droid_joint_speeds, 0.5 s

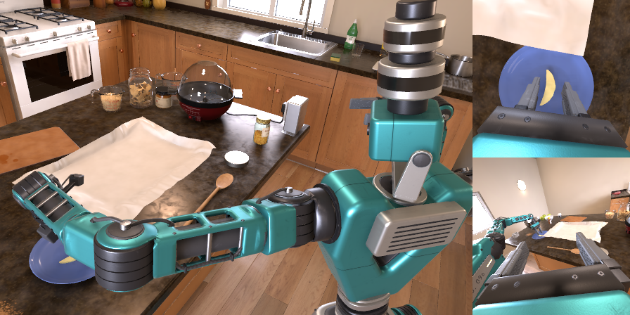R joints 43 22 6 137 -82 82 4, 320 -86 334, 20 98 -7, 98 -21 -4, 94. L joints 66 107 -78 77 -61 76 -79, 279 635 43, 24 -24 -94, -70 -71 0, 45. Torso joints 198. Camera -408 508 700, 80 -29 -53, -28 -96 9

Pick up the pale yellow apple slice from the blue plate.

[0.00, 0.00, 0.00, 0.00, 0.00, 0.00, 0.00, 0.00, -0.02, -0.02, -0.09, 0.00, 0.04, -0.11, -0.04, 0.66, 0.000]
